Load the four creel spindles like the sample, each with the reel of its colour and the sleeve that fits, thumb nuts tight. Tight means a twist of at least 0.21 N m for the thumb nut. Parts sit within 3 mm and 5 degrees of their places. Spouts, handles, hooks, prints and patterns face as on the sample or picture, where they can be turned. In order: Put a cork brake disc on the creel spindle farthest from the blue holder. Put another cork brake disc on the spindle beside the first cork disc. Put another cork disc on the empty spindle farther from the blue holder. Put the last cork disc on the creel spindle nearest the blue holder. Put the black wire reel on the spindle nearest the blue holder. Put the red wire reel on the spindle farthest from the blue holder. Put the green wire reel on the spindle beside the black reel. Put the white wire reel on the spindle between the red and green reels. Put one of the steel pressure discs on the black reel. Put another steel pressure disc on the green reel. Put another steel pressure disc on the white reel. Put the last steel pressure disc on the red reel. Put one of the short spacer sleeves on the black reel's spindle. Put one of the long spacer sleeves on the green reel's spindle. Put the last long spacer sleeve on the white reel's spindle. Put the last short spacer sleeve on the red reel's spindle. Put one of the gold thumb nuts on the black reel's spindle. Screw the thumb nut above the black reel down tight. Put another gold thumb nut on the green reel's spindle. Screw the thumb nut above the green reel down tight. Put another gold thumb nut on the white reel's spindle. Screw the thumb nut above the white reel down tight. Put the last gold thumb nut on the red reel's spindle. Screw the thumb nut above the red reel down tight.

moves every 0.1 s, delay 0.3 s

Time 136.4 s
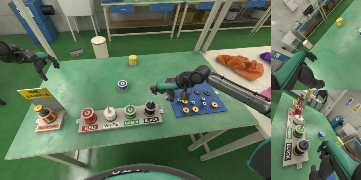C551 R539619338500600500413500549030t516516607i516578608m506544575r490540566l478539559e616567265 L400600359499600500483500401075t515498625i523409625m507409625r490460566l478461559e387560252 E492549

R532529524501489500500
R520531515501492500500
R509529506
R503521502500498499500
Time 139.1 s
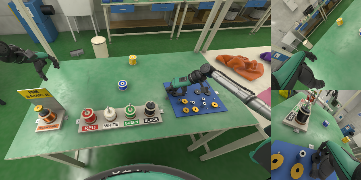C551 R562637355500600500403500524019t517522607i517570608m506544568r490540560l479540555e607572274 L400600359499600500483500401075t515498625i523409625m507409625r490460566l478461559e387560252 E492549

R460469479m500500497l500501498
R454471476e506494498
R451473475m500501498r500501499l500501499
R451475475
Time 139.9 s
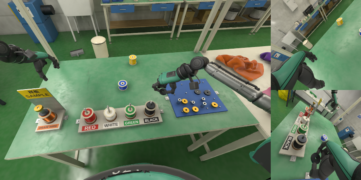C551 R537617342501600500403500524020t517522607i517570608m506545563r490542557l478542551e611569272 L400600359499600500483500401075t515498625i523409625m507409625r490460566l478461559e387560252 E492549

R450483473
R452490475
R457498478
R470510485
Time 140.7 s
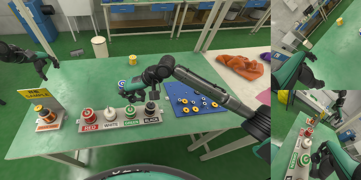C551 R500607324500600500403500524020t517522607i517570608m506545563r490542556l478542551e596577281 L400600359499600500483500401075t515498625i523409625m507409625r490460566l478461559e387560252 E492549

hold
hold
R500501500
R500503500
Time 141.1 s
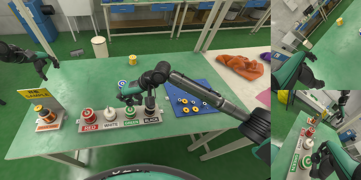C551 R498611323500600500403500524020t517522607i517570608m506545563r490542556l478542551e595579280 L400600359499600500483500401075t515498625i523409625m507409625r490460566l478461559e387560252 E492549

R500504500
R499504501
R500505501500503500500
R500506500500506500500
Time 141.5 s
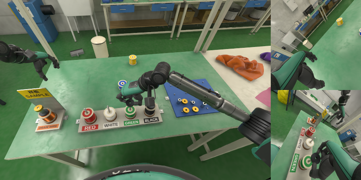C551 R498612323500600500403500524020t517522607i517570608m506545563r490542556l478542551e595579280 L400600359499600500483500401075t515498625i523409625m507409625r490460566l478461559e387560252 E492549

R501507499500512500500
R501506499500517500500
R501506500500520500500t499507497r500501500
R500506500501520500500
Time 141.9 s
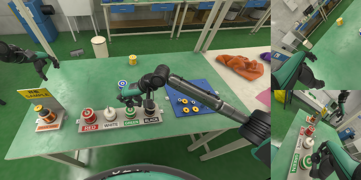C551 R498614323500600500404500529020t517522607i517570608m506545563r490542556l478542551e595580279 L400600359499600500483500401075t515498625i523409625m507409625r490460566l478461559e387560252 E492549

R500509499500517500500
R500513499500514499500
R500517500500508499500
R500519500
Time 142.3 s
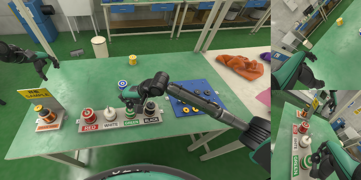C551 R498617323500600500415500553020t517523607i517570608m506545563r490543556l478542551e595583275 L400600359499600500483500401075t515498625i523409625m507409625r490460566l478461559e387560252 E492549

R500516500
R500512499
R500506499
hold
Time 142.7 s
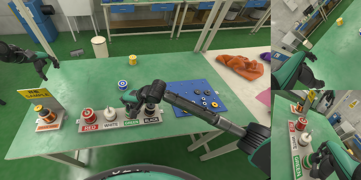C551 R498624323500600500421500561020t517523607i517570608m506545563r490543556l478542551e593585272 L400600359499600500483500401075t515498625i523409625m507409625r490460566l478461559e387560252 E492549

hold
Rt499505498i501493497
Rt500502499i501497499
Rt500499500i500501500
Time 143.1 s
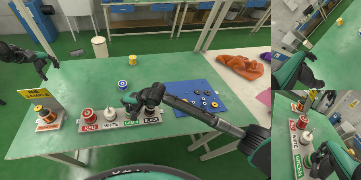C551 R498626323500600500421500561020t517523607i517570608m506545563r490543556l478542551e593586271 L400600359499600500483500401075t515498625i523409625m507409625r490460566l478461559e387560252 E492549

Rt500498500i500501500
Rt500497500i500502500
R500500500t500497500i500502500
Rt499495501i499507500m500500502r500499501l500499501
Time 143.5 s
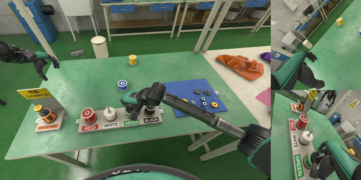C551 R498626323500600500421500561021t516522607i517571608m506545563r490543556l478542551e593586271 L400600359499600500483500401075t515498625i523409625m507409625r490460566l478461559e387560252 E492549

Ri498508500m500500505r500500503
Rt499497500i498508499m500499508r500498506l500498503
Ri499506499m500497509r500499504l501498506
R500497500i500501500m500499509r500497504l501499504
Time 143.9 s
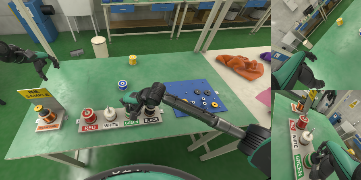C551 R498626323500600500421500561027t516517607i517575608m506545564r490542557l478542552e593586271 L400600359499600500483500401075t515498625i523409625m507409625r490460566l478461559e387560252 E492549

R502480501500501500500i500498500m500500508r500498504
R507463503m500502506l500500502
R518456507500501500500i500498500m500501500
R530461511500502500500m500500497r500501501
